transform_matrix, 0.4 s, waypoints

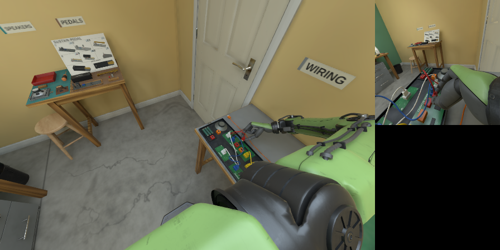R 295 -499 68, -2 68 -73, 100 8 4, 2, tips 16 36 124, 15 60 126, 7 45 63, -10 43 55. Base. Head -29 52. Camera 116 -36 656, 55 -30 -78, -48 -88 0
matrix: -0.084 0.996 -0.023 0.295 0.731 0.078 0.678 -0.499 0.677 0.040 -0.735 0.068; gripper: 0.002; thumb: 0.016 0.036 0.124; index: 0.015 0.060 0.126; middle: 0.007 0.045 0.063; ring: -0.010 0.043 0.055
base: 0.000 0.000 0.000
head: -0.500 0.899

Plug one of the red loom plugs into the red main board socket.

matrix: -0.064 0.998 -0.005 0.295 0.750 0.052 0.660 -0.500 0.659 0.038 -0.751 0.057; gripper: 0.000; thumb: 0.014 0.046 0.121; index: 0.017 0.048 0.122; middle: 0.007 0.045 0.062; ring: -0.010 0.043 0.056
